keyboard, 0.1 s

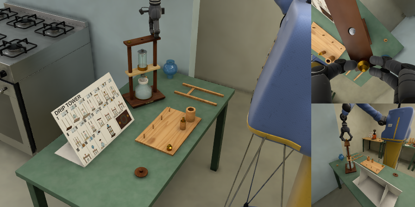R -1 743 1733, 1 100 0, -12 0 99, 28, tips 0 -26 159, 15 24 160, -15 25 161. Base. Camera 1136, 0 57 82, 100 0 0

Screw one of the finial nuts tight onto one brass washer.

> x14 index 0 -5 0 middle 0 -5 0
